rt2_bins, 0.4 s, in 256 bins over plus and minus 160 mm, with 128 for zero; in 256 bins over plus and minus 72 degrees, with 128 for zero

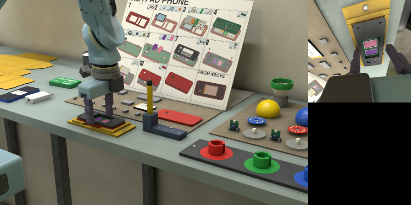R 440 -114 26, -1 0 -100, -100 0 1, 57. Base. Camera -332 -830 421, 76 56 -34, 59 -81 -2

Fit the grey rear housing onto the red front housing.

0 130 128 130 128 128 128 54 128 128 128
